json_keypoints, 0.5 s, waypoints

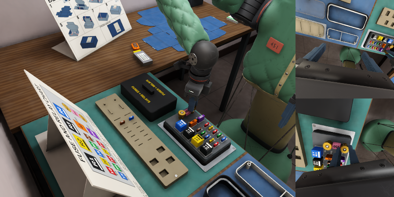R 561 -70 71, 0 0 -100, -92 -39 0, 23. L 615 283 279, 0 0 -100, 0 -100 0, 110. Camera 1098 324 686, -47 -57 -68, -79 61 3
{"right": {"points": [561.6, -69.8, 191.2, 581.2, -61.3, 71.2, 541.5, -78.1, 71.3]}, "left": {"points": [615.2, 283.2, 398.6, 615.1, 218.2, 278.6, 614.9, 348.2, 278.6]}}

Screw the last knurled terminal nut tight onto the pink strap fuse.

{"right": {"points": [562.4, -69.8, 192.4, 566.4, -41.4, 72.3, 557.6, -98.8, 72.5]}, "left": {"points": [615.3, 282.9, 398.6, 615.1, 217.9, 278.6, 614.9, 347.9, 278.6]}}
